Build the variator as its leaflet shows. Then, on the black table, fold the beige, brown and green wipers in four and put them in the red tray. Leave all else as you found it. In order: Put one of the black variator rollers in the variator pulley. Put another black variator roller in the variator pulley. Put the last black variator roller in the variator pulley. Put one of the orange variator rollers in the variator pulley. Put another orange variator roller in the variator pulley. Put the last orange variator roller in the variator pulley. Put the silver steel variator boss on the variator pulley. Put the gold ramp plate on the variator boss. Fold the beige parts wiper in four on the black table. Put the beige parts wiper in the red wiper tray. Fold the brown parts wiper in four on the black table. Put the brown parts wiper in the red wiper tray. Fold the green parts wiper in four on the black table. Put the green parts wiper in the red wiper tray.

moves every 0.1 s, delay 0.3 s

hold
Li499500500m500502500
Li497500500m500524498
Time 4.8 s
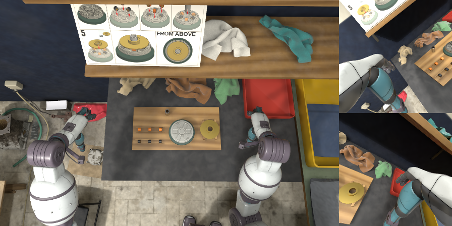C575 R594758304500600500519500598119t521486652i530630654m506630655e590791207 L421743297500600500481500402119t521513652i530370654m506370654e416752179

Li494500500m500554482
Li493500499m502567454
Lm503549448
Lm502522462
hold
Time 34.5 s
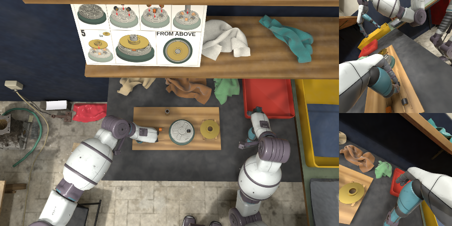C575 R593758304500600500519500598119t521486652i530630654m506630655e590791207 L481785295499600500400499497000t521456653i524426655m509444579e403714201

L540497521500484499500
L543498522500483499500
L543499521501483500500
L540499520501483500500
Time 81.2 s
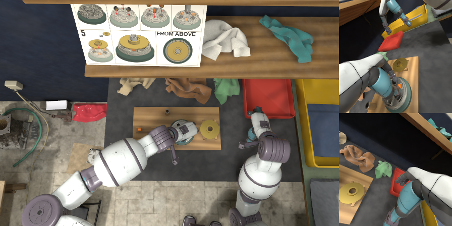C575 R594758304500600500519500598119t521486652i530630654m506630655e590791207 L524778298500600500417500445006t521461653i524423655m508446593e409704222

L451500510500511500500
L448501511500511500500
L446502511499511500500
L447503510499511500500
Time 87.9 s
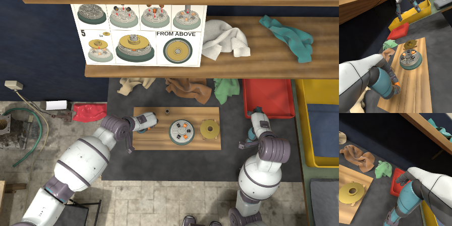C575 R594758304500600500519500598119t521486652i530630654m506630655e590791207 L482776308499600499419499441001t521458653i524428655m509444579e401691204

L523500498500482500500
L523499498500481500500
L523499498501481500500
L522500499501482500500
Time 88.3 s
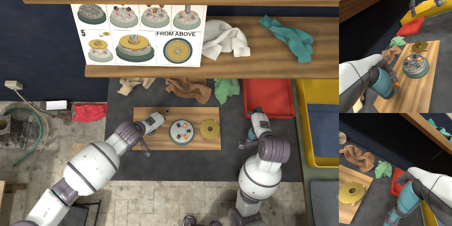C575 R594758304500600500519500598119t521486652i530630654m506630655e590791207 L492776307500600499439500421001t521458653i524428655m509444579e402693206

L521500499500482500500
L520500499500482500500e508513519
L518500499500482501500
L517500499500482501500
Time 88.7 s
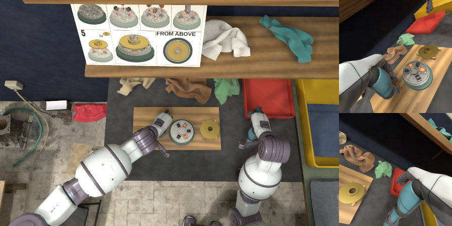C575 R594758304500600500519500598119t521486652i530630654m506630655e590791207 L500776307500600500459500409001t521458653i524428655m509444579e403696210

L515501498500483501500
L513502498500485500500
L511506499500487500500
L510510499500490501500
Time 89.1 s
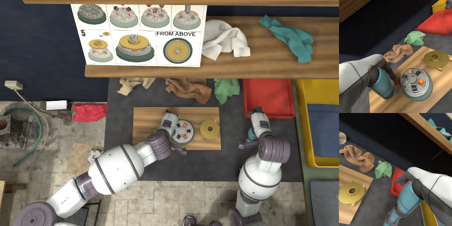C575 R594758304500600500519500598119t521486652i530630654m506630655e590791206 L508776307501600500486500401001t521458653i524428655m509444579e408703220

L508511500500492501500
L505509500500495501500
L503506499500497500500
L501503499
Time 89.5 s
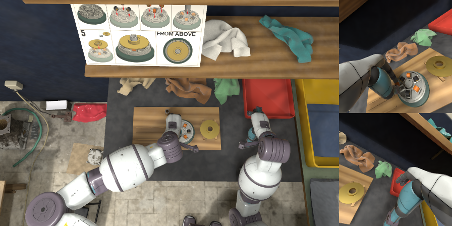C575 R594758304500600500519500598119t521486652i530630654m506630655e590791206 L512778306501600500501500400001t521458653i524428655m509444579e411708224

L500501499500499500500
hold
hold
hold
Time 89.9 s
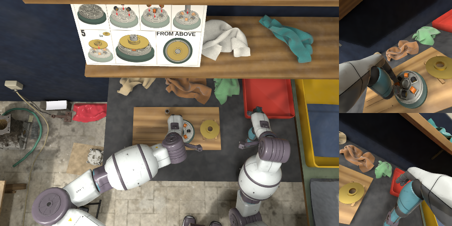C575 R594758304500600500519500598119t521486652i530630654m506630655e590791206 L513780306500600500507500400001t521458653i524428655m509444579e412711227

L499500499
L498501499
L498502499
L499503500
L499503500
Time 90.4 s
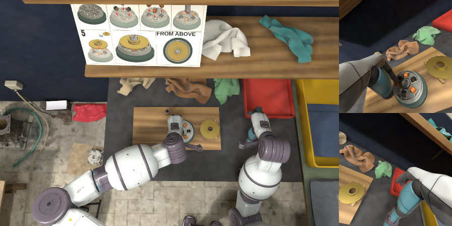C575 R594758304500600500519500598119t521486652i530630654m506630655e590791206 L513780306500600500507500400001t521458653i524428655m509444579e412711227

L500503500
L500503500
L500503500
hold
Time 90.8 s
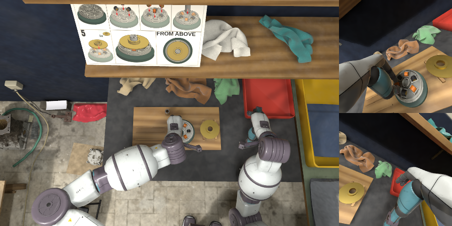C575 R594758304500600500519500598119t521486652i530630654m506630655e590791206 L513781306500600500507500400001t521458653i524428655m509444579e412711226

hold
hold
Lt501496499i501504499
Lt500499500i500501500
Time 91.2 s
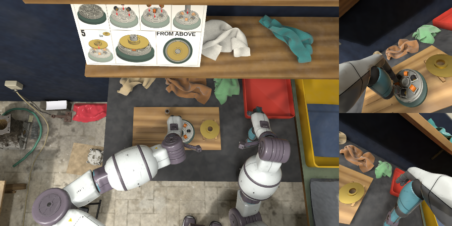C575 R594758304500600500519500598119t521486652i530630654m506630655e590791206 L513782306500600500507500400001t521458653i524428655m509444579e412711226

Lt500501500i500499500
hold
Lt500501500i500499500
Lt500501500i500499500
Lt500502500i499498500
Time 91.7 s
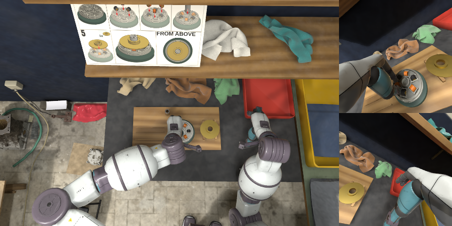C575 R594758304500600500519500598119t521486652i530630654m506630655e590791206 L513782306500600500507500400003t521459653i524427655m509444579e412711226

hold
Lt500501500i499498500m500500502
Lt501500500i500498500m500502505
L500499500m500503507
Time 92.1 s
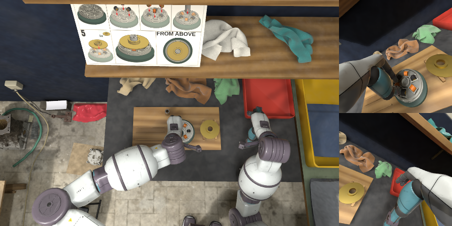C575 R594758304500600500519500598119t521486652i530630654m506630655e590791206 L513782306500600500507500400006t521461653i524425655m509444579e412711226

L500497500m500500506
L500493500m500500505
L500488500
L500488500m500500503
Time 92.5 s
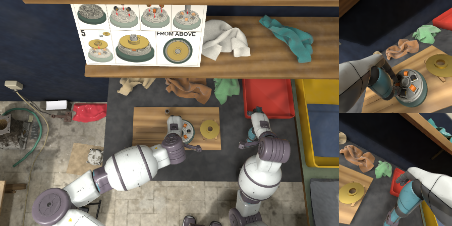C575 R594758304500600500519500598119t521486652i530630654m506630655e590791206 L513782306500600500507500400005t521461653i524423655m509447585e412711226

L500493500m500500503
L500498500
Lm500500503
hold
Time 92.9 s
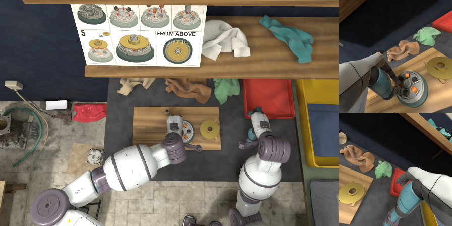C575 R594758304500600500519500598119t521486652i530630654m506630655e590791206 L513778306500600500507500400006t522461653i524423655m509446589e412710226

L500500501t500502501i500498500
L500496507t500505501i499494500
L499492515t500508500i499491499e504496508
L494493526500501500500t500508500i499492500
L488497534500503500500
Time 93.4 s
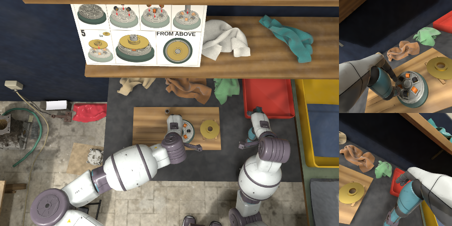C575 R594758304500600500519500598119t521486652i530630654m506630655e590791206 L513778306500600500507500400007t521462653i524422655m509446593e412710226

L480502538500504500500
L476503537500504500500
L480504530500503500500
L488504523501503500500
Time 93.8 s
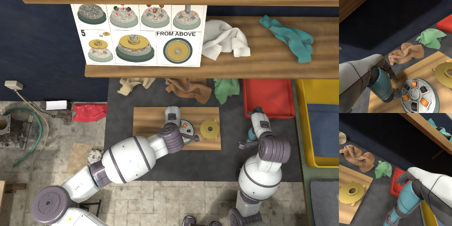C575 R594758304500600500519500598119t521486652i530630654m506630655e590791206 L508776319500600500504500400020t521471653i523414655m509446593e413709229

L496505514
L499506508
L501505503
hold
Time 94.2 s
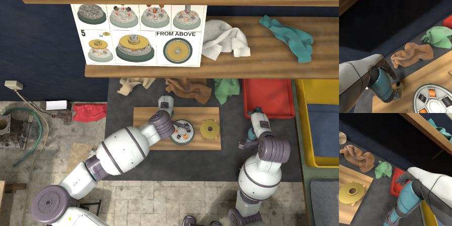C575 R593758304500600500519500598119t521486652i530630654m506630655e590791206 L503777328500600500500500400020t521471653i523414655m509446593e413709229

L500501500
hold
hold
hold
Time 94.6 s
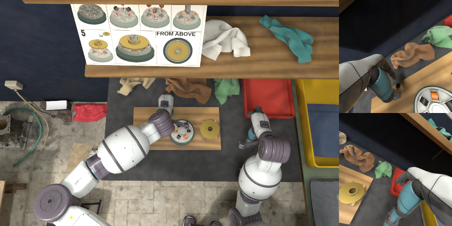C575 R594758304500600500519500598119t521486652i530630654m506630655e590791206 L503779330500600500500500400020t521471653i523414655m509446593e414710230

L499502501t500499500i500501500
L498504501
L498507501
L499509501
L500511500
L500511500
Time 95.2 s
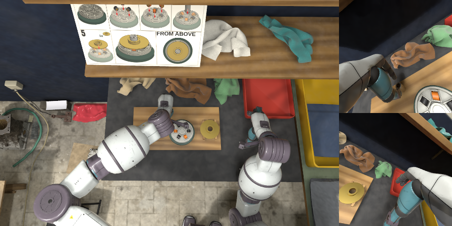C575 R594758304500600500519500598119t521486652i530630654m506630655e590791206 L502781330500600500500500400019t521470653i523414655m509446593e414710230

L500509500
L500506500
L500504500
hold
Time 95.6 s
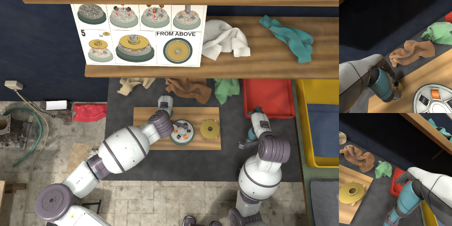C575 R594758304500600500519500598119t521486652i530630654m506630655e590791206 L502784330500600500500500400019t521470653i523414655m509446593e414712230

hold
Lt500497500i500503500
Lt500494500i500506500
Li500506500
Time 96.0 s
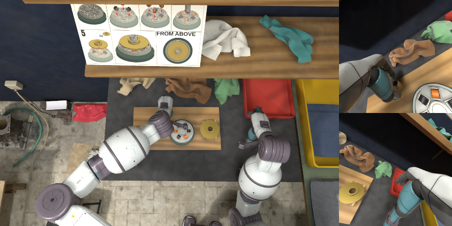C575 R594758304500600500519500598119t521486652i530630654m506630655e590791206 L502786330500600500500500400019t521470653i523414655m509446593e414712230

Lt500495500i501506500
Lt500495500i501506500
Lt500495500i501506500
Lt500498499i500504499
Lt501494498i501507498m500500498
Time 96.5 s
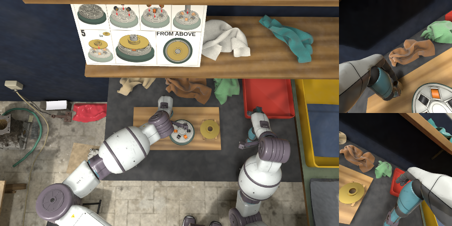C575 R594758304500600500519500598119t521486652i530630654m506630655e590791206 L502786330500600500500500400010t522464653i523421655m509446593e414712230

L500501500t501489497i502512496m500501496
Lt501487496
Lt501486496i502512496m500500496
Lm500500496
Lt501488497m500500496
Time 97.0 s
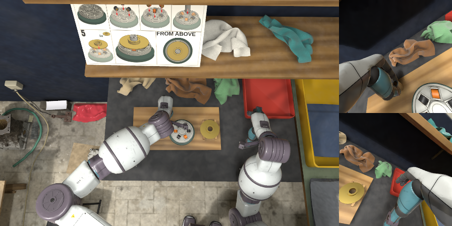C575 R594758304500600500519500598119t521486652i530630654m506630655e590791206 L502786330500600500500500400008t522463653i524423655m509446591e414712230

Lm500500496
hold
Lm500500496
hold
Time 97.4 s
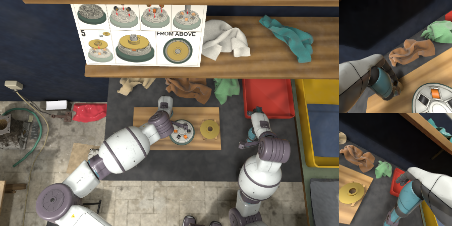C575 R594758304500600500519500598119t521486652i530630654m506630655e590791206 L502786330500600500500500400006t521462653i524423655m509446585e414712230

Lm500499497
L500499500
L500497500
L500492500t502488497m500499498
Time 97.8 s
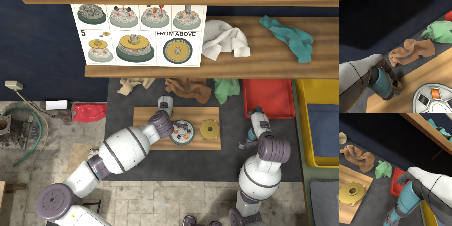C575 R594758304500600500519500598119t521486652i530630654m506630655e590791206 L502786330500600500500500400007t521462653i524423655m509446582e414712230

L500485500
L501476498
L503467496
L507469490e498488500
